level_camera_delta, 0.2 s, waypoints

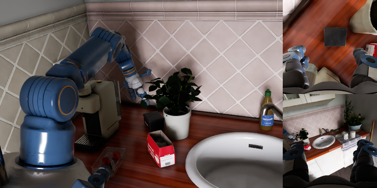R -47 354 431, 71 7 70, 67 25 -70, 115, tips 0 -72 116, 15 70 117, -15 70 117. L -51 602 1422, 30 95 -1, 36 -12 -92, 106, tips 0 65 116, 15 -63 118, -15 -63 118. Camera 740, -3 38 92, 100 8 0

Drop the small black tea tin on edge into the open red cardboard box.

R500500500 L510533495497500499501t500500500i500500500m500500500
